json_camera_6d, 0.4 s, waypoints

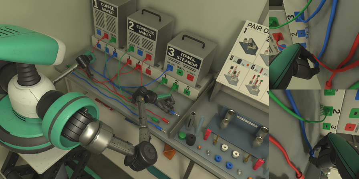R 193 116 1255, 61 78 17, 56 -57 60, 1, tips 15 36 124, 16 60 125, 7 44 70, -10 40 61, -21 40 56. L -314 -180 1521, -56 4 83, -72 47 -51, 1, tips 14 -35 125, 17 -58 127, 6 -44 68, -9 -40 60, -21 -40 55. Base. Camera 983, 4 -71 -71
{"right": {"position": [0.193, 0.116, 1.255], "rotation": [-0.568, 0.270, 0.777, 0.556, -0.571, 0.604], "gripper": 0.001, "thumb": [0.015, 0.036, 0.124], "index": [0.016, 0.060, 0.125], "middle": [0.007, 0.044, 0.070], "ring": [-0.010, 0.040, 0.061], "little": [-0.021, 0.040, 0.056]}, "left": {"position": [-0.314, -0.180, 1.521], "rotation": [0.409, 0.883, 0.232, -0.721, 0.468, -0.510], "gripper": 0.001, "thumb": [0.014, -0.035, 0.125], "index": [0.017, -0.058, 0.127], "middle": [0.006, -0.044, 0.068], "ring": [-0.009, -0.040, 0.060], "little": [-0.021, -0.040, 0.055]}, "base": [0.000, 0.000, 0.000]}

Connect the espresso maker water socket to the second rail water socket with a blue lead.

{"right": {"position": [0.193, 0.091, 1.232], "rotation": [-0.568, 0.269, 0.778, 0.556, -0.571, 0.604], "gripper": 0.000, "thumb": [0.016, 0.046, 0.121], "index": [0.018, 0.049, 0.122], "middle": [0.007, 0.044, 0.065], "ring": [-0.010, 0.040, 0.058], "little": [-0.021, 0.040, 0.053]}, "left": {"position": [-0.312, -0.203, 1.497], "rotation": [0.409, 0.883, 0.232, -0.721, 0.468, -0.510], "gripper": 0.000, "thumb": [0.016, -0.049, 0.121], "index": [0.019, -0.042, 0.122], "middle": [0.006, -0.044, 0.064], "ring": [-0.009, -0.041, 0.057], "little": [-0.021, -0.041, 0.052]}, "base": [0.000, 0.000, 0.000]}
